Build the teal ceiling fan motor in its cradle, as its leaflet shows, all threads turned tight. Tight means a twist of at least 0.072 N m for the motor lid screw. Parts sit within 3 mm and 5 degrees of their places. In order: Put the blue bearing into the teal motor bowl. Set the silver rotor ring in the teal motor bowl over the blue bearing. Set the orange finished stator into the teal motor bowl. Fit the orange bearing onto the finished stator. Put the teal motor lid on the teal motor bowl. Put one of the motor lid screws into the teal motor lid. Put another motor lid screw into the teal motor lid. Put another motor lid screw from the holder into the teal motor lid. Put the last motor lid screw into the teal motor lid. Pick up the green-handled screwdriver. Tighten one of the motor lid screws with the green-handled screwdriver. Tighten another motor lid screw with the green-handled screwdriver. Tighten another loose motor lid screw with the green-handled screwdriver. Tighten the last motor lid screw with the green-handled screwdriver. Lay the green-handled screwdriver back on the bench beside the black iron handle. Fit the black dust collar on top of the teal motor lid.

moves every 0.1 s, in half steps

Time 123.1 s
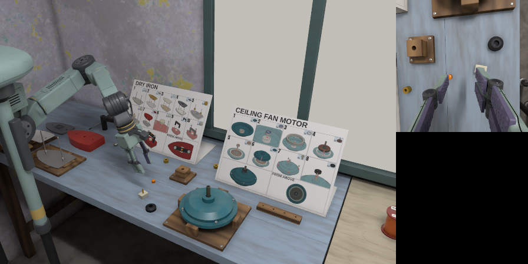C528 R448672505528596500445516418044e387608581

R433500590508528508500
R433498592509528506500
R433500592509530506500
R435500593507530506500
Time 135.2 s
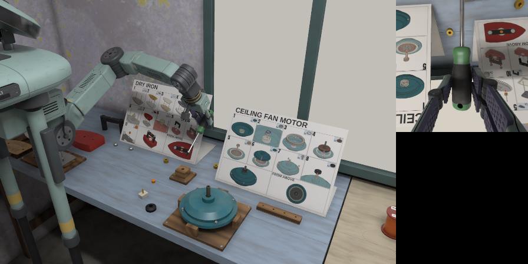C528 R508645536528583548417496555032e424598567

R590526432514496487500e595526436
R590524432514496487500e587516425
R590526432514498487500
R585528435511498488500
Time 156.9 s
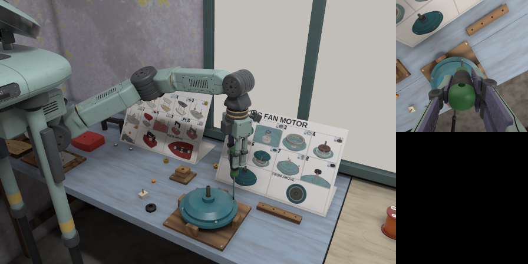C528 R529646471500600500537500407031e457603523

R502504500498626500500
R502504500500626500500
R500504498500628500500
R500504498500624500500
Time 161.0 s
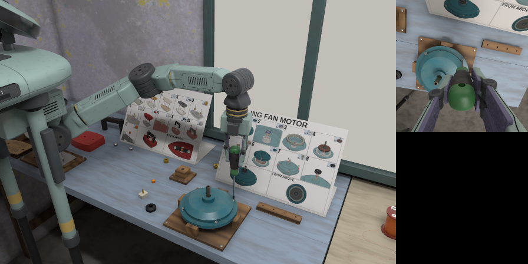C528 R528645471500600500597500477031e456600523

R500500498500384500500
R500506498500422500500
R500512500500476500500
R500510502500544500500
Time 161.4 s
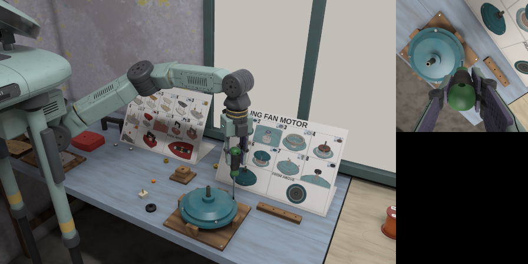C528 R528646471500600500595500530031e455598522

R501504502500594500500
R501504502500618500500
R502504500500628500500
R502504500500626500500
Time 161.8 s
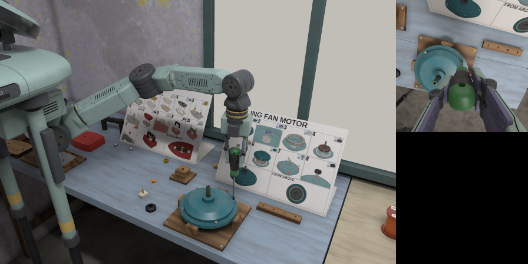C528 R528646471500600500591500459031e456601523

R502504500500626500500
R502504500500628500500
R502504500500626500500
R502504500500628500500
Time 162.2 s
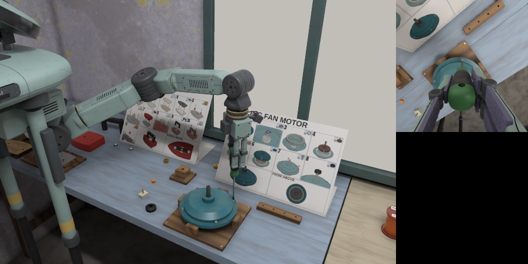C528 R529646471500600500528500404031e457604523

R502504500500628500500
R502504500500626500500
R502504500500626500500
R500504498500626500500
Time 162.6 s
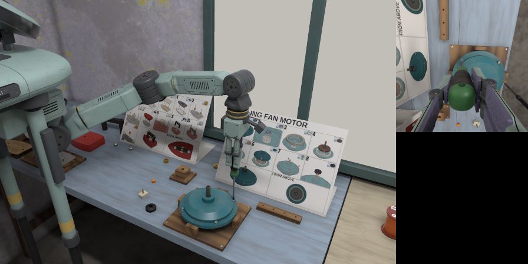C528 R529646471500600500443500418031e458607523

R500504500500626500500
R500504500500628500500
R500504500498626500500
R500504500500628500500
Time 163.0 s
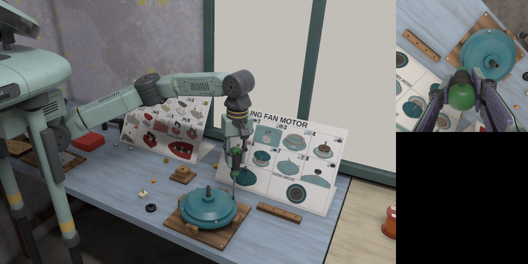C528 R529646471500600500400500492031e459609523

R500504498500624500500
R500504500500624500500
R500504500500628500500
R500504500500630500500
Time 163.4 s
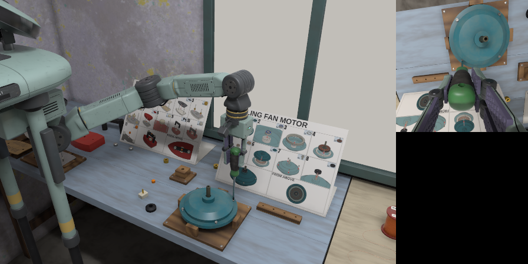C528 R529646471500600500429500570031e460610523

R500504500500620500500
R500504500500578500500
R500504502500534500500
hold
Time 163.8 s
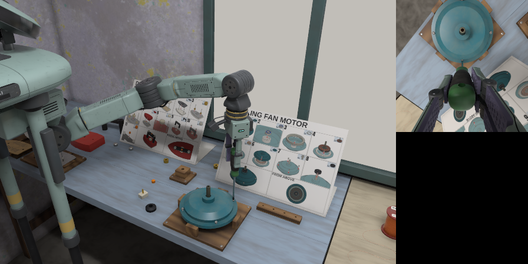C528 R528646471500600500477500597031e460611523

hold
R502498500
R502492500500494500500
R502490500500452500500
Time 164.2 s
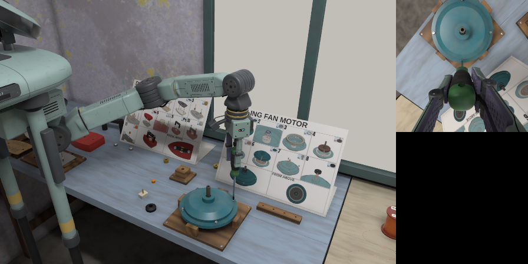C528 R529646471500600500474500597031e460611523

R500494500500406500500
R500500500500380500500
R500500500500376500500
R502498500500378500500
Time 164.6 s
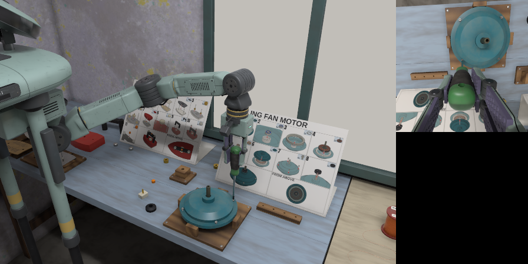C528 R529645471500600500411500546031e459609523

R502498500498376500500
R502500500498376500500
R500500502500374500500
R500500502500374500500
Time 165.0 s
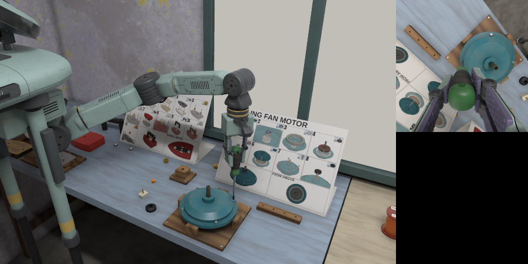C528 R529645471500600500407500462031e459607523

R500498500500374500500
R500500502500376500500
R500500502500378500500
R500500502500378500500
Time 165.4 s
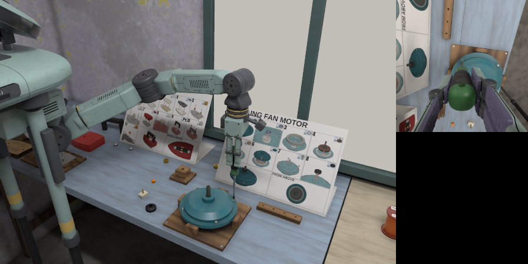C528 R529646471500600500470500405031e458605523

R500498500500376500500
R498498500500376500500
R498500500500378500500
R498500500500376500500e498492500
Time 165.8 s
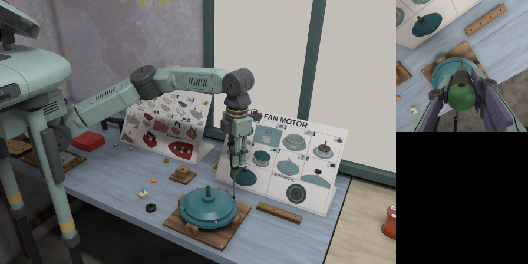C528 R529645471500600500554500416031e457602523

R498500500500374500500
R500500500500376500500
R500498500500374500500
R498498500498376500500
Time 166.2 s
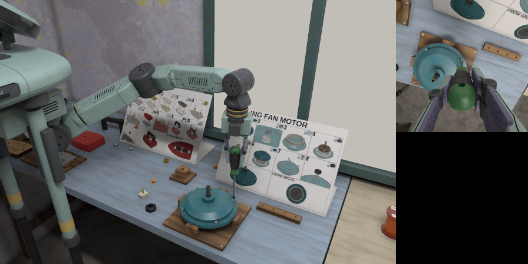C528 R529645471500600500599500489031e456600522

R498500500500386500500
R500506500500426500500
R500510498500476500500
R500510500500542500500
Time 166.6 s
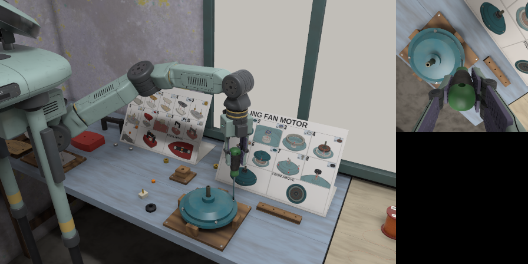C528 R528646471500600500596500528031e455598522

R501506502500592500500
R501504502500620500500
R501504502500626500500
R502504500500628500500
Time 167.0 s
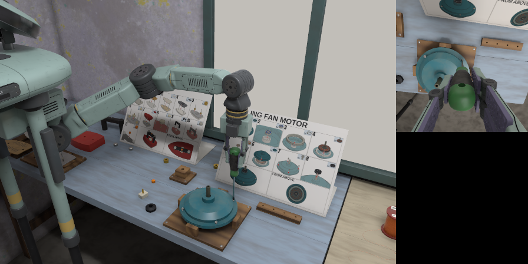C528 R528646471500600500586500450031e456601523

R502504500500628500500
R502504500500628500500
R502504500500626500500
R502504500500626500500
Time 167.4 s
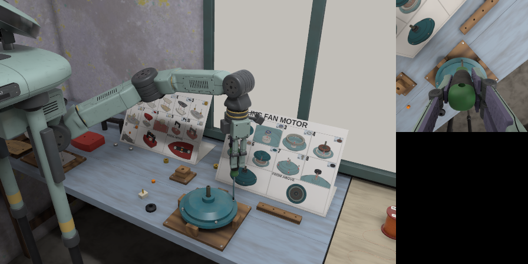C528 R529646471500600500516500401031e458604523

R502504500500626500500
R502504500500626500500
R502504500500626500500
R500504498500626500500
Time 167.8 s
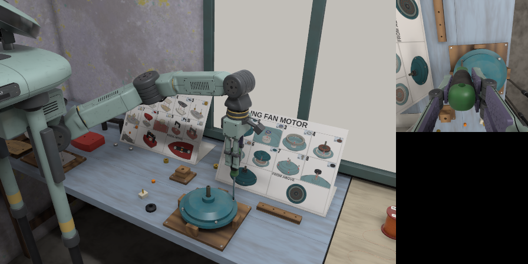C528 R529647471500600500435500424031e459607523

R500504500498628500500
R500504500498628500500
R500504500500626500500
R500504498500626500500
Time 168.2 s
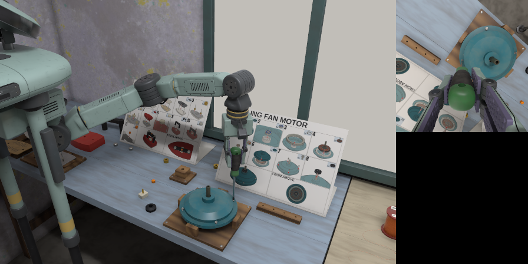C528 R529647471500600500400500502031e459609523

R500504498500628500500
R500504500500626500500
R500504500500626500500
R500504500500628500500
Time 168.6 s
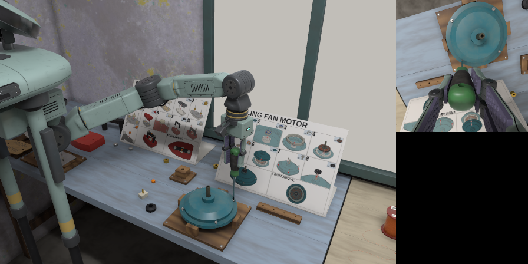C528 R529647471500600500437500578031e460610523

R500504502500618500500
R500504502498580500500
hold
hold
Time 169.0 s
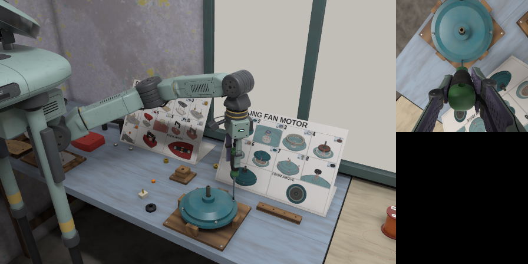C528 R529647471500600500477500597031e460611524

R500504498500502500500
hold
R500502500
R500498500
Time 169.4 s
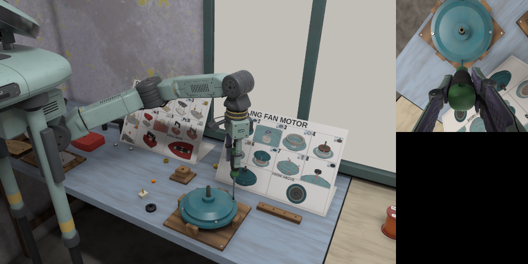C528 R529647471500600500478500598031e460611524

R500492500500494500500
R500490500500452500500
R500494500500406500500
R502500500500380500500
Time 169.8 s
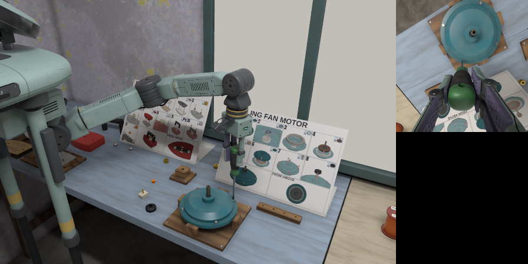C528 R529645471500600500439500579031e460610523

R502500500500378500500
R502498500500376500500
R500498500498374500500
R500500500498374500500
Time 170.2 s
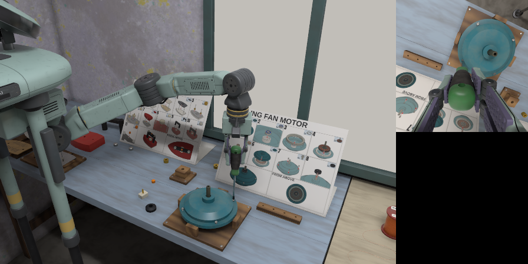C528 R529645471500600500400500504031e459608523

R500500502500376500500
R500500500500376500500
R502498500500374500500
R500500502500376500500
